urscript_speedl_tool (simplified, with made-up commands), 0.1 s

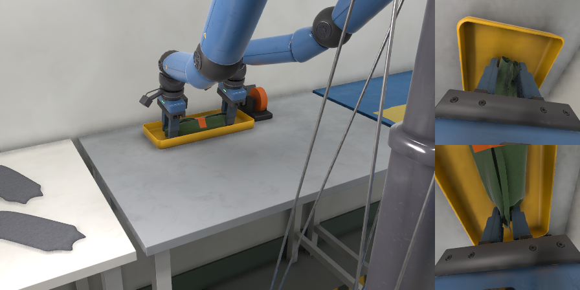R 34 550 1327, -10 98 18, -48 -21 85, 20. L -144 550 1228, -10 98 18, -48 -21 85, 34. Base. Camera 574, 0 44 90, 100 0 0

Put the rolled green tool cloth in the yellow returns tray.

right: speedl(in_tool([0.000, 0.000, 0.000, 0.00, 0.00, 0.00]), a=5)
right: rq_move(163)
left: speedl(in_tool([0.000, 0.000, 0.000, 0.00, 0.00, 0.00]), a=5)
left: rq_move(162)
set_base([0.000, 0.000, 0.00])
